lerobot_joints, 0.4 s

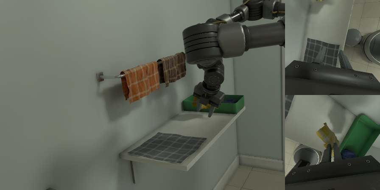R joints 104 10 -117 80 -66 6 118, 635 -129 1002, 21 -3 -98, 65 -74 17, 9. L joints 91 41 -107 119 -45 -24 64, 530 156 959, 40 -37 -84, -91 0 -42, 42. Torso joints 784. Base. Camera 41 1253 1339, 57 -79 -23, -82 -56 -12
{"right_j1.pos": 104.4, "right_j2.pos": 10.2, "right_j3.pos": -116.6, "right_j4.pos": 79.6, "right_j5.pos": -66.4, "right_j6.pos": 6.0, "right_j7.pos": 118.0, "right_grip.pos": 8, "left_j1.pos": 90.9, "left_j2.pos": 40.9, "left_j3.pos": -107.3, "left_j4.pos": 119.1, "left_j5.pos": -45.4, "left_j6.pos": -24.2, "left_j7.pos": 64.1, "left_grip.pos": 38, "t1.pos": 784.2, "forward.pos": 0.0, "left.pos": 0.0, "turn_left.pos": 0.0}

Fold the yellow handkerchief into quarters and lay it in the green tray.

{"right_j1.pos": 106.1, "right_j2.pos": 16.8, "right_j3.pos": -118.2, "right_j4.pos": 85.1, "right_j5.pos": -62.4, "right_j6.pos": 0.7, "right_j7.pos": 102.4, "right_grip.pos": 5, "left_j1.pos": 91.0, "left_j2.pos": 41.0, "left_j3.pos": -107.3, "left_j4.pos": 119.2, "left_j5.pos": -45.5, "left_j6.pos": -24.2, "left_j7.pos": 64.2, "left_grip.pos": 38, "t1.pos": 784.4, "forward.pos": 0.0, "left.pos": 0.0, "turn_left.pos": 0.0}
